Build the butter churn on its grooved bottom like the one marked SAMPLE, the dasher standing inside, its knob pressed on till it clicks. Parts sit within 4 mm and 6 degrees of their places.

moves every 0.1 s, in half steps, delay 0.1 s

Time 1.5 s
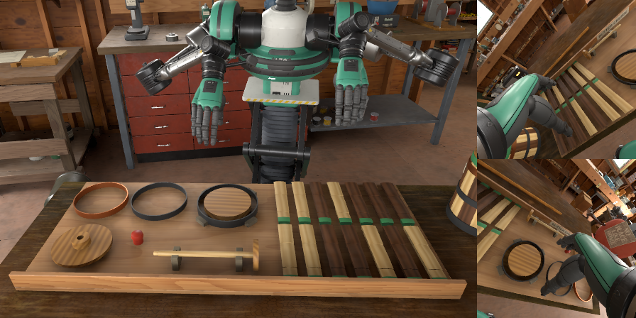C531 R485608469500600499483499401096t515488623i521606624m504606625r487607622l472604602e429596544 L565595467499600500517500599096t515512623i521394624m504394625r488393622l472396602e646580512

hold
B501502495
B502509481
B505517462
B507524447
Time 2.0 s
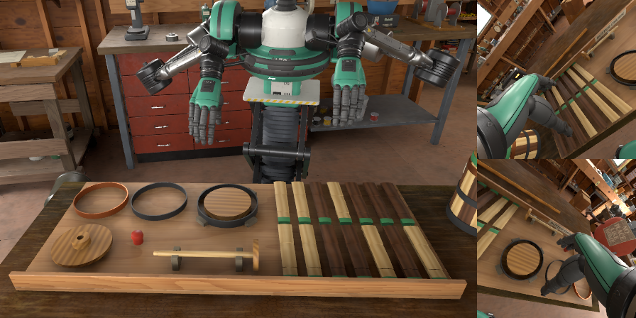C531 R482608471500600499478499402096t515488623i521606624m504606625r487607622l472604602e430596548 L562595465500600500522500598096t515512623i521394624m504394625r488393622l472396602e645580506

B509528438
B509530435
B509528438
B507522449
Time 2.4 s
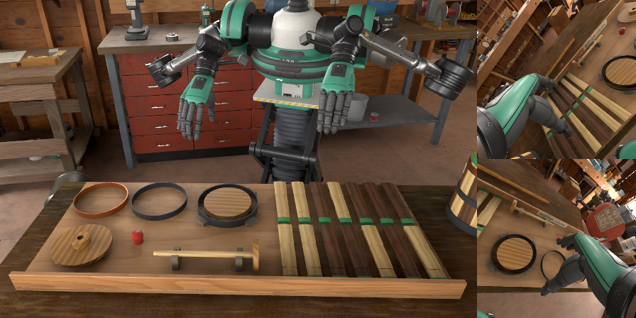C531 R475608477500600499461499408096t515488623i521606624m504606625r487607622l472604602e437596563 L552595456499600500539500592096t515512623i521394624m504394625r488393622l472396602e641580482

B504515465
hold
hold
hold
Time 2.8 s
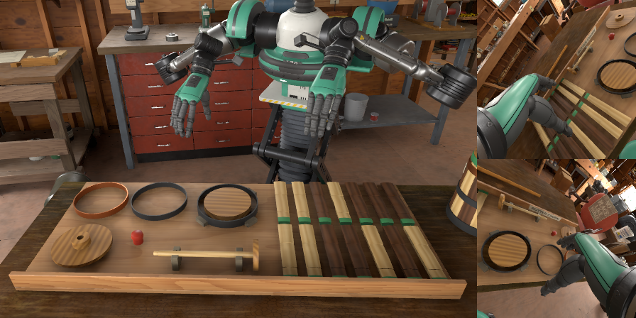C531 R472608479500600499456499410096t515488623i521606624m504606625r487607622l472604602e439596567 L548595454500600501545500589096t515512623i521394624m504394625r488393622l472396602e638580475

hold
R501500498
hold
hold
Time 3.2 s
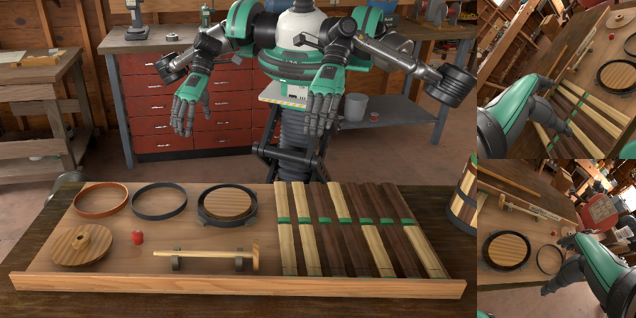C531 R472608479500600499456499410096t515488623i521606624m504606625r487607622l472604602e439596567 L548595454499600500545500589096t515512623i521394624m504394625r488393622l472396602e638580475

hold
hold
hold
Li501500500r500508501l500502501
Li502500500m501500500r500538496l502520507
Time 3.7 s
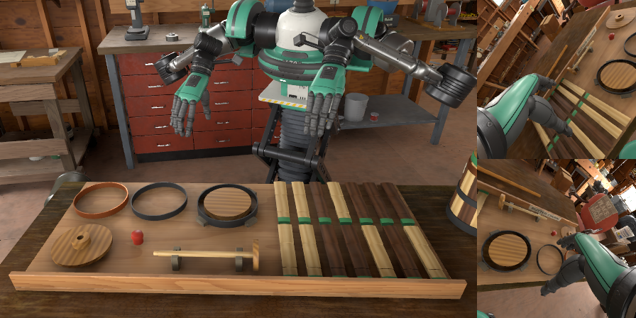C531 R472608480500600499456499410096t515488623i521606624m504606625r487607622l472604602e439596567 L548595454500600500545500589096t515512623i521394624m504394625r488393622l472396602e638580475

Li502500500m502500500r502562471l505551498
Lr502552450l507561471
Lr503524452l505539452
Ll502513463
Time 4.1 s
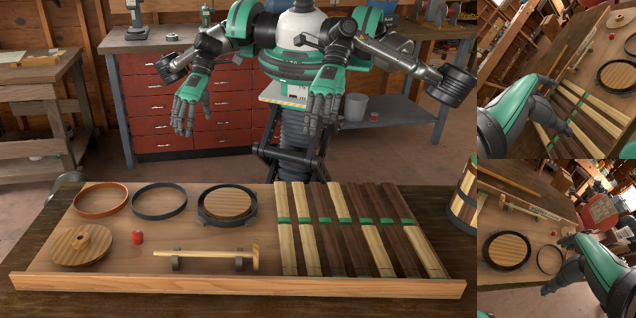C531 R472608480500600499456499410096t515488623i521606624m504606625r487607622l472604602e439596567 L548595454500600500545500589096t515512623i523394624m506394625r489456593l477449599e638580475

Ll500499486
Lr500500498l501500498
Ll501500498
Ri501500500r500492501l500499501
Ri502500500m501500500r500462496l502480507
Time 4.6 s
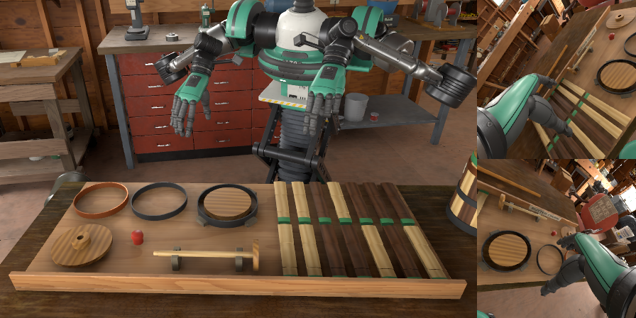C531 R472608480500600499456499410096t515488623i521606624m504606625r487605622l472604602e439596567 L548595454500600500545500589096t515512623i523394624m506394625r490460566l479462561e638580475

Rm502500500r502438471l505448498
Rm502500500r502448450l507438471 Ll500499499
Ri501500500r503476452l505461452
Rl502488464
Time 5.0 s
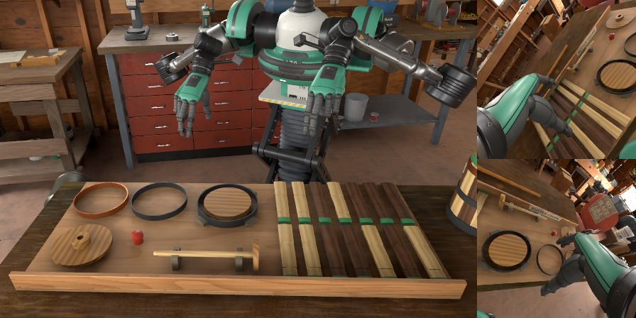C531 R472608480500600499456499410096t515488623i523605624m506606625r490540575l479538577e439596567 L548595454499600500545500589096t515512623i523394624m506394625r490460566l479461560e638580475

Rl500501484
Rr500500498
Rt500505501i500491501m500494500l500501497 L502508501500506500500t500495501i500509501m500506500
Rt500511501i500486501m500489500 L506526506500516500500t500489501i500514501m500511500
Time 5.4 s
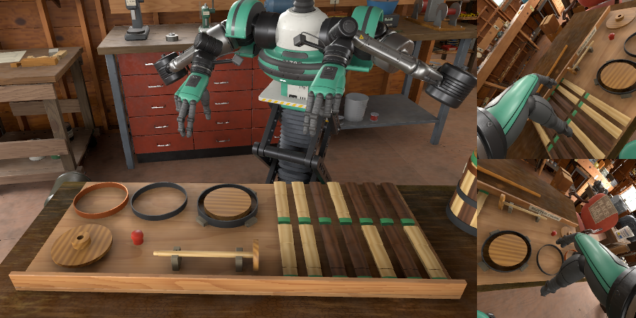C531 R472608480500600499456499410096t515489623i524603625m506605625r490540567l478539561e439596567 L548596454500600500546500589096t515511623i523397625m506395625r490460566l479461560e639580475

Rt500511501i500487500m500488500 L510552511500532500500t500489501i501513500m500512500
Rt500513500i500489500m500488500 L517580515500548500500t500487500i501511500m500512500
Rt500512500i500488500m500488500 L522598518500558500500t500488500i500512500m500512500
Rt500512500i500488500m500488500 L524606519499564502500t500488500i500513500m500512500
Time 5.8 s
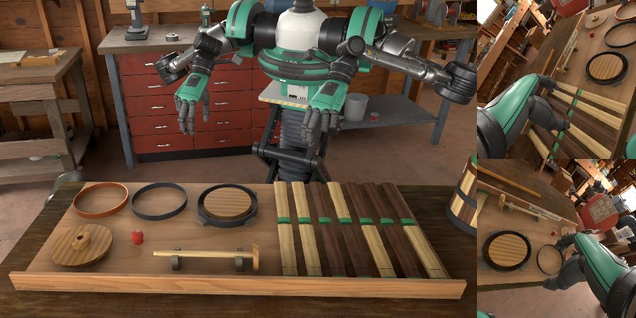C531 R472608480500600499456499410071t515503624i524587625m506591625r490540566l478539560e439596567 L550608456500600500566500575071t515497624i524413625m506410625r490460566l479461560e647580481

Rt500512500i500488500m500488500 L521608520501566503500t500488500i500511500m500512500
Rt500511500i500490500m500488500 L521610520501566503500t500490500i500505500m500510500
Rt500510500i500495500m500490500 L522610518500566500500t500497500i500503500m500505500
Rt500502500i500497500m500495500 L522608518500566500500t500497500i500501500m500503500
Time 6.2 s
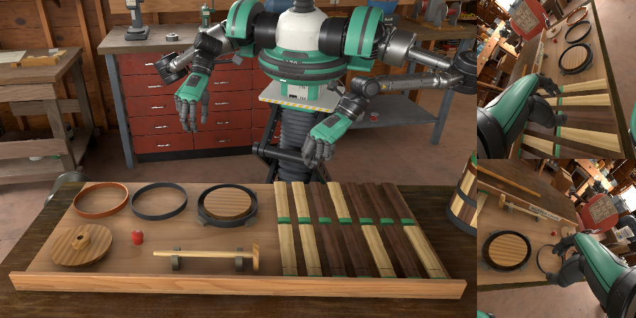C531 R472608480500600499456499410041t515518624i524572625m506575625r490540566l478539560e439596567 L555630461500600500593500537044t515483624i524425625m506424625r490460566l479461560e658577491

Rt500503500m500497500 L519602516499558502500t500499500i500502500
Rt500501500 L515594514499546502500t500491499i499505499m500505499r500500498l500500498
Rt501510498i500495499m500495498r500500498l501500499 L511576509500530500500t500499500i500501500m500501500r500500499l500500499
Rt500501500i500499500m500499500r500500499l501500500 L505548503500516500500i500498500m500499500l500500501
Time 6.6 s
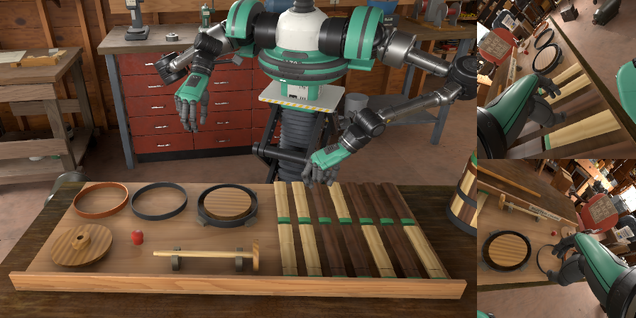C531 R472608480500600499456499410031t515523624i524569625m506569625r490540566l479539559e439596567 L559652464500600500600500499035t515478624i523429625m506428625r490460565l479461559e658583492

Rt499500500i500501500m500501500 L502524501r500500501l500500501
Rt499498501r500500501 L500510500t500501500
L500506500
L500502500
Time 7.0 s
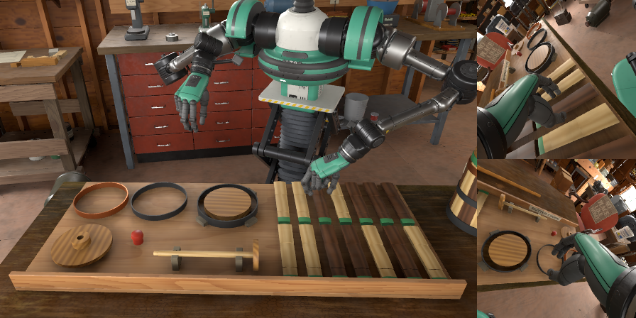C531 R472608480500600499456499410032t515523624i524570625m506570625r490540566l479539559e439596567 L559656464499600500600501497040t515481624i524426625m506426625r490460566l479461560e657584492

hold
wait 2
L500508500
L500516500
L502524501
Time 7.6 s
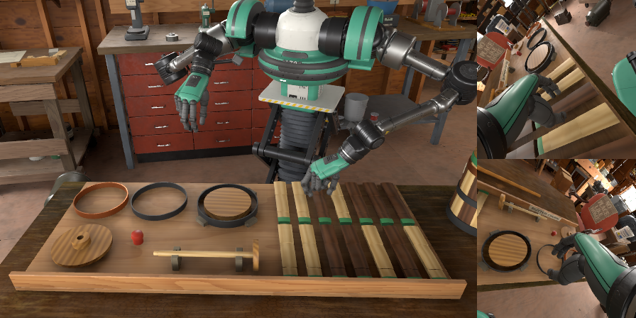C531 R472608480500600499456499410032t515524625i524570625m506570625r490540566l479539560e439596567 L559657464500600500600500497040t515481624i524426625m506426625r490460566l479461560e657584492

L502526501
L500522500
L500514500
L500508500
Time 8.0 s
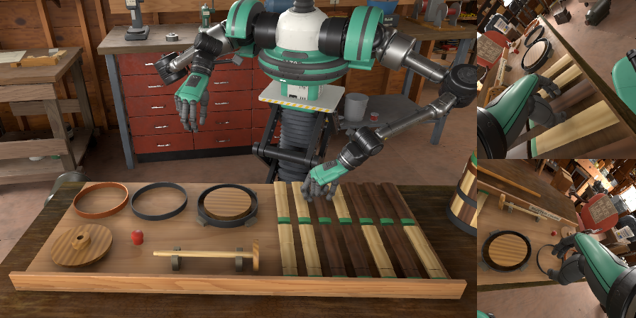C531 R472608480500600499456499410032t515524625i524570625m506570625r490540566l479539560e439596567 L559662464499600500600501497040t515481624i524426625m506426625r490460566l479461560e656587492

hold
Lm501499501
Lm501498501
R501500498500498500500 Lt500497500i500502500m500501501
R511496497500486500500 Lt500495500i500504500m500504500
R526490492500472500500 Li500504500m500504500
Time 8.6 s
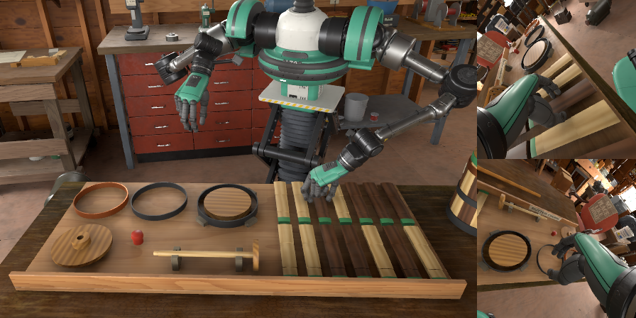C531 R472608479500600499457499410032t515524625i524570625m506570625r490540566l479539560e439596567 L559662464499600500600501497037t515479624i524427625m506428625r490460566l479461560e656587492

R545482487500450500500 L500500500t500496500i500504500m500505500
R560476482500434500500 Lt500501500i500504500m500499500
R568472480501424498500 Lt500499500i500499500m500501500
R572472478499420497500 L500498500t501490498i500503499m500504498r500500499l500500499
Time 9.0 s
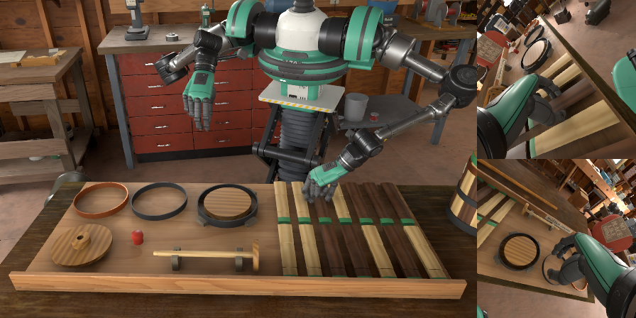C531 R482604477499600500493500400032t515524625i524570625m506570625r490540566l479539560e440595563 L559662464499600500600501497033t515478625i524431625m506430625r490460566l479461560e656587492

R572472478499418497500 L500484500t501481495i499507498m500508497r500500497l501500497
R572474478499418497500 L500466500499502502500t502477493i499511497m499511496
R571476479497420493500 L497446501492510505500r500500497l501500497
R568482480493420489500 L494432506486518512500i499511497m499511496r500500497
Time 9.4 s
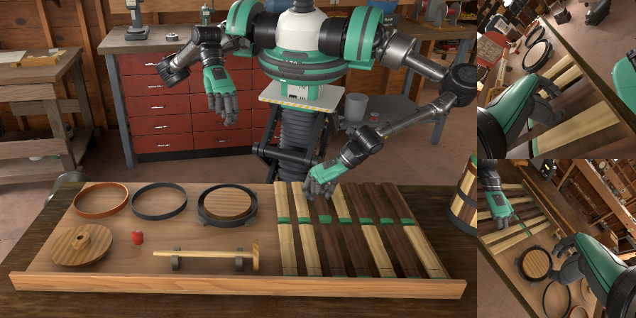C531 R496599472500600500549500413032t515524625i524570625m506570625r490540566l479539560e445594552 L559658464499600499600501496029t516475624i524431625m506431625r490460563l479461557e657584492

R563488480490422482500 L490428505476530521500r500500497l500500498
R561494480489424475500 L488434509467540527500r500500497l500500498
R559498479489426472500 L485442510464546530500
R560500478490426471500 L486448508464548530500t501479494r500499497l500499498
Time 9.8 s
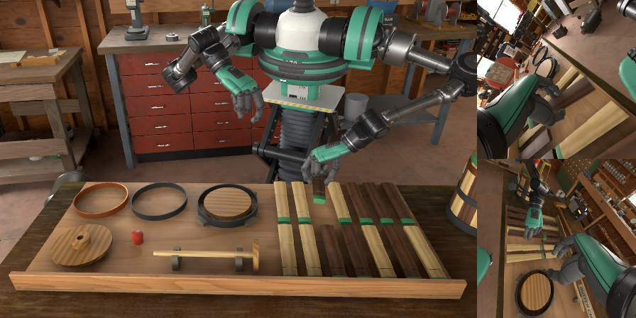C531 R509597469512599498583489446032t515524625i524570625m506570625r490540566l479539560e451595545 L557646465485598485596511476029t516475624i524431625m506431625r490460560l479461555e660578494

R562500479490424471500 L484460507463548531500
R562500479489426472500e563478433 L484470504463548531500
R556504480489434475500e552462440 L485478505463548531500r499499499l500499498
R547508484491448480500e542458453 L485478502462548533500
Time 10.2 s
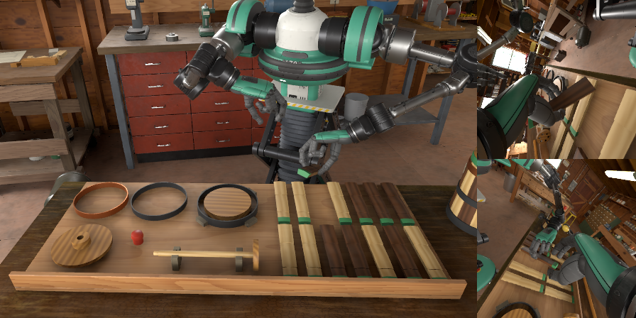C531 R522596465532595503595468497032t515524625i524570625m506570625r490540566l479539560e463595532 L552637466458586470579519442029t515475624i524431625m506431625r490459557l479460553e663574496

R529510490494468487500e526470472 L484482504462548533500
R515508498496486495500e510484487 L482482503463548531500r500499499l500499499
R504508500498496499500e499492497 L484484504464548530500e487526490
R502504501e496494500 L485482502464544530500
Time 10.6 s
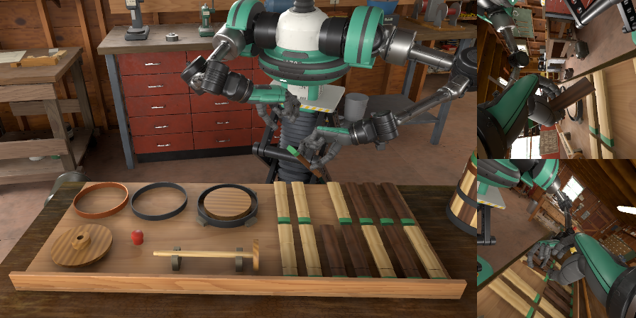C531 R529598463539592509589460523032t515524625i524570625m506570625r490540566l479539560e469588526 L548631466428562470547513413029t515475624i524431625m506431625r490458556l478458551e661578495

R500502500500500500500e496494500 L487486499471534522500
L491492499482522515500
L496494500490512508500
L499498502495506504500
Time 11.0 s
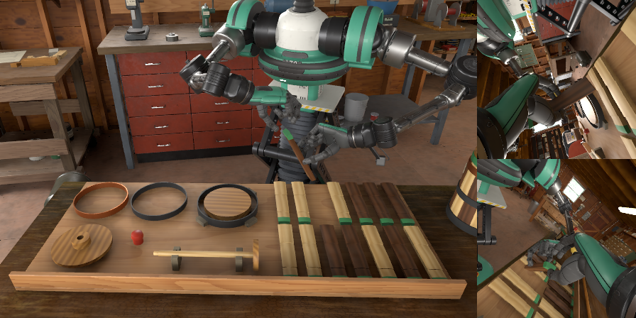C531 R530599463539592509588460524032t515524625i524570625m506570625r490540566l479539560e469588526 L545629466415547477527502404029t515475624i524431625m506431625r490458556l478458550e659582494

hold
hold
R504510500501498498500t500502500i500498500m500498500
R509520501503496499500t500505499i500499500m500499500
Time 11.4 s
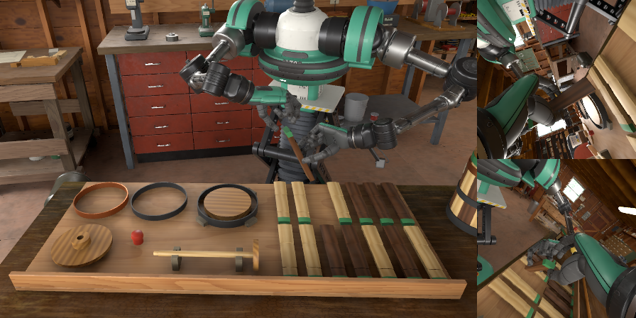C531 R530599463539592509588460523032t515524625i524570625m506570625r490540566l479539560e469588526 L545628466413545478524501403029t515475624i524431625m506431625r490458556l478458550e659582494

R513528501t501511498i500496499m500496499r500500498l500500498
R515530502t500502500i500499500m501500500r500500499l500499500
R514528504501498498500t500505499i500497500m500497500r500500499l500500499
R510522503t500495501i500500501m500500501r500500501l500500501
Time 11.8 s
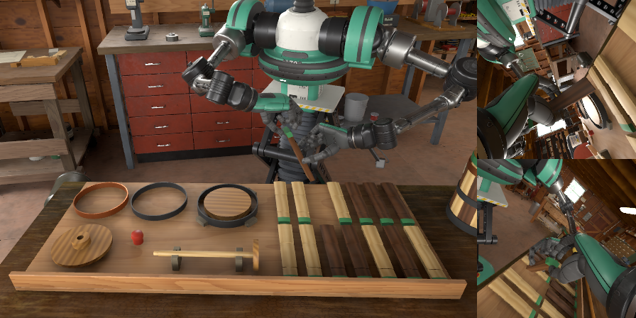C531 R532605463539591511588459525023t515530624i524568625m506568625r490540565l479539559e471591526 L545629466413545478525501403029t515475624i524431625m506431625r490458556l478458550e659582494

R506512501500500500500
R502504501t500495501i500501500
hold
hold
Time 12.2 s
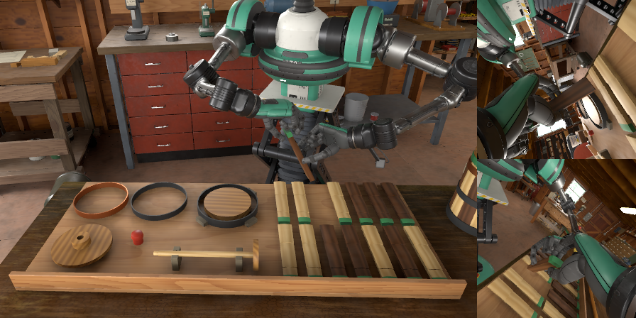C531 R533607463540591511588459525026t515526624i524567625m506567625r490540566l479539559e471591526 L545628466413545478525501403029t515475624i524431625m506431625r490458556l478458550e659582494

Rt501507500i498496500m498495500
Rt500509501m498495501
Rt500509500i498496500m498495501
Rt500507499i499496500m499495500
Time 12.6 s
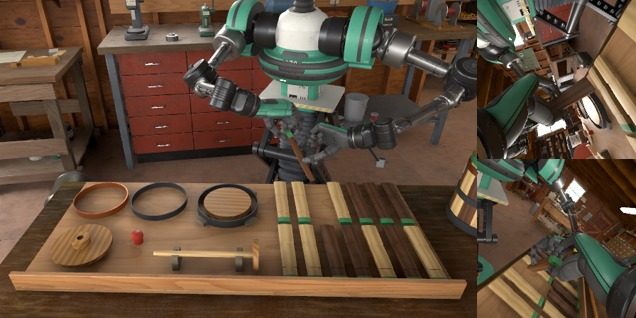C531 R533607463540591511588459525014t515534625i522564625m504563626r490540566l479539560e471591526 L545628466413545478525501403029t515475624i524431625m506431625r490458556l478458550e659582494

Rt501504499i500496500m500494499
Rt500504499i500496500m500494499
Rt500508498i500496500m500494499
Rt500512497i500496500m500493498
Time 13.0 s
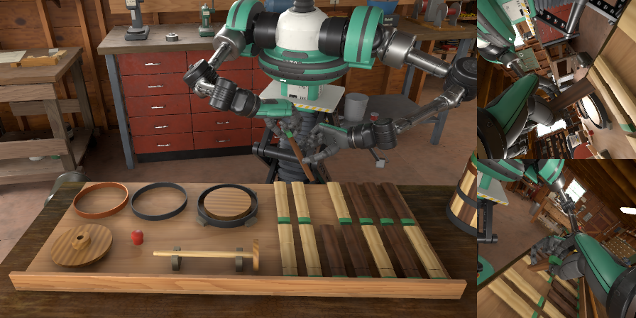C531 R533607463540591511588459525010t515535625i521561626m503559627r490540566l479539560e471591526 L545629466413545478525501403029t515475624i524431625m506431625r490458556l478458550e659582494

Rt501515496i500496500
Rt501517495
Rt500517494i499494499
hold
Lt500484496i499508498m500508498r500499500
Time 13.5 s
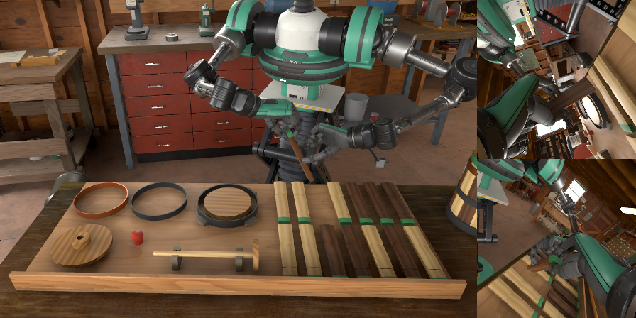C531 R533607463540591511588459525009t515537625i521561627m503560627r490540566l479539560e471591526 L545629466413545478525501403029t515475624i524431625m506431625r490458556l478458550e659582494

Lt500495499i500503499m500503499
Lt500501500i500499500m500499500r500501500
Lt500501500r500501500
Lt500501500i500498500m500498500
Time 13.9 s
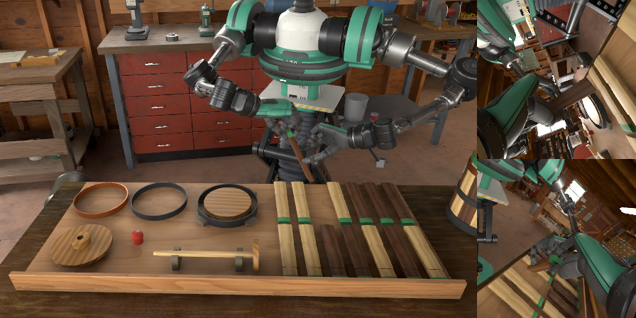C531 R533607463540591511588459525009t515537625i521562627m503560627r490540566l479539560e471591526 L545629466413545478525501403032t515477624i524430625m506430625r490458556l478458550e659582494

Lt500501500i500497500m500498500
Lt500502500i500497500m500497500
Lt500503500i500499500r500501502l500501501
R497498501t497500500 L502498501501498498500i500499500r500501506l501502505
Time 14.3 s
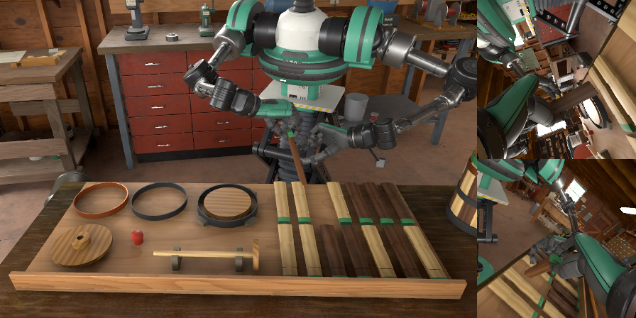C531 R533607463540591511588459525009t515538624i521562628m503561628r490540566l479539560e471591526 L545628466413545478525501403038t515479624i524427625m506427625r490458556l478458551e659582494

R482500499499506506500 L510492503506492494500m500499500r500501505l500502504
R465500496498514511500t497501499 L518488509513484489500l501501506
R446500496497530517500t498507498 L519488511522472483500r500500502
R437498497497544521500t499510497 L510496511531462476500r500500502l501501504
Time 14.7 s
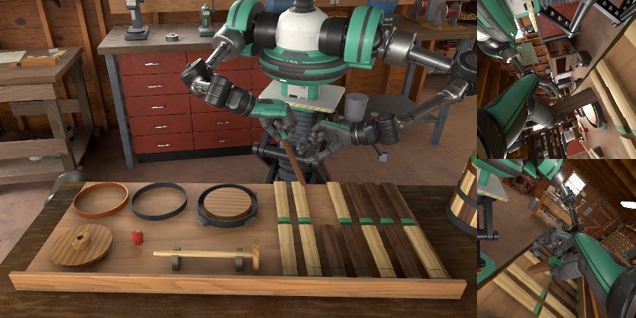C531 R529607462536593508591463519010t513533625i521558627m503558627r490540566l479539560e469591527 L547627467418551475532505406040t515481624i524426625m506426625r490459561l478460557e661579495

R439500501498560522500t500514496e421502562 L491512507536456470500r500500502l500500502
R450500502502572520500 L474526501537454469500r500500502l500500501
R457502502504578516500 L465534496537454469500r500500502
R460500501507578516500 L465534493537452469500r500500502
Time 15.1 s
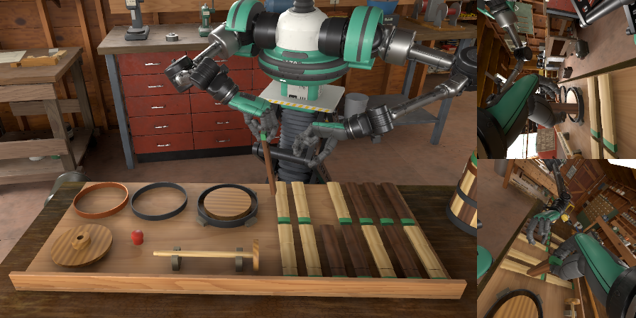C531 R515608462520598494593479470009t513535625i521559627m503559627r490540566l479539560e451592542 L545632467443576468565518426040t515481624i524426625m506426625r490459565l479461559e661578494

R461500500508578514500t499507499 L464534495537452469500
R461500500509578512500t500510498 L464536495537452469500
R459500499508578510500t501513497 L465538493537452469500
R459502499508578507500t501514496 L466536491537450469500
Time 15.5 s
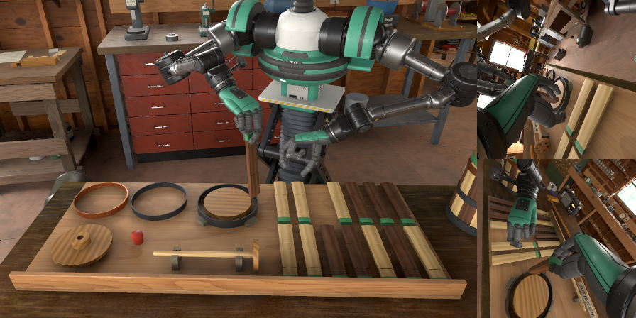C531 R508608462508599492569489429010t513534626i521559627m503559627r490540566l479539560e445589549 L539639467467591475586518452040t515481624i524426625m506426625r490460566l479461559e655585490

R460500497508580502500i500495499 L466536491536450470500
R460502497507580500500 L466538491536452470500
R463502496505580499500 L472544492529462475500
R463502496504580498500 L480546495520472482500
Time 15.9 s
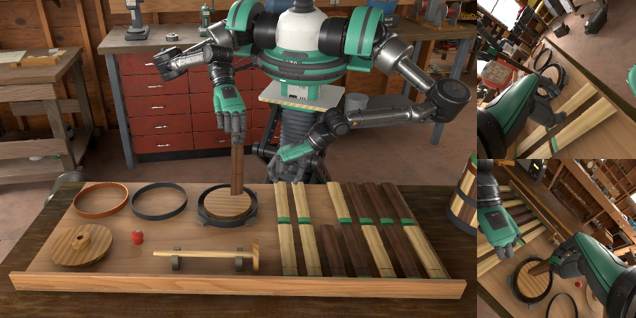C531 R499609461503600494521493402009t513535625i521560627m503559627r490540566l479539560e442587552 L533648466493600493599506487040t515481624i524426625m506426625r490460566l479461559e643594483

R463502496505582496500 L490538497511484490500
R462500498505582496500 L496528500
R462502498505580496500e517494471 L500516500
R460502497503580495500 L500508500500500500500
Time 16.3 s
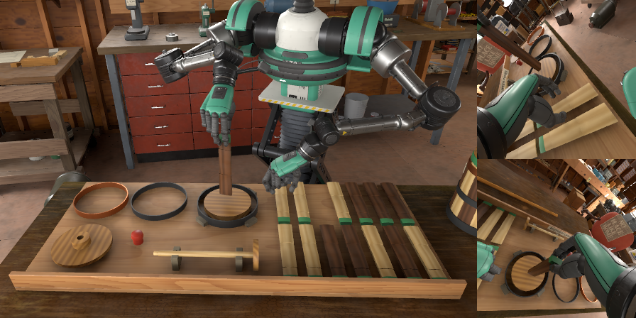C531 R490609460503600495458496409009t513535625i521560627m503559627r490540566l479539560e445587548 L531656465500600500600500497040t515481624i524426625m506426625r490460566l479461559e636599482

R458502496502580497500 L500502500
R460504497503582495500
R460502497503582495500e531498460
R459502499503578495500e522478464
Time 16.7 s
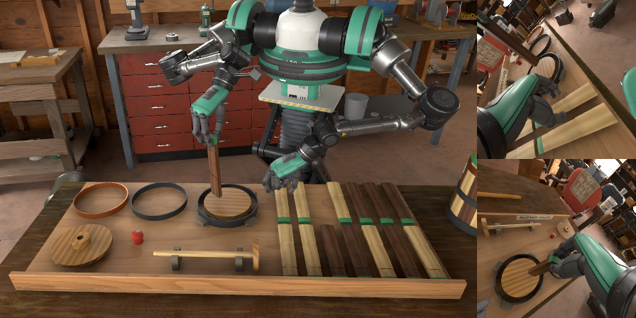C531 R482609459504600493419499441009t513535625i521560627m503559627r490540566l479539560e449587543 L531656465500600500600500497040t515481624i524426625m506426625r490460566l479461559e636599482

R461504500500568496500e508464475
R462504498497552493500e501470487
R466506498493524491500e485478510
R472508497492498490500e472482527
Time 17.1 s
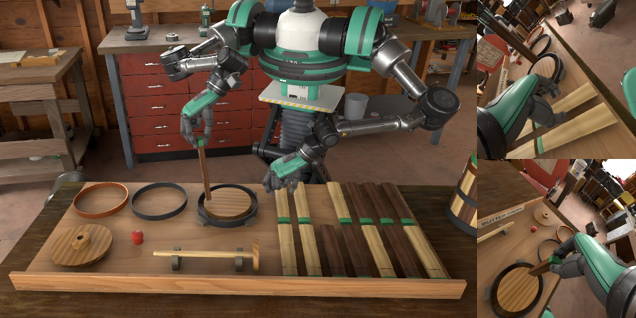C531 R474611458506599489402504480009t513535625i521560627m503559627r490540566l479539560e450582539 L531656465500600500600500497040t515481624i524426625m506426625r490460566l479461559e636599482

R478506498492486493500e473492530
R487504499496486495500e479498523
R494504499497490498500
hold
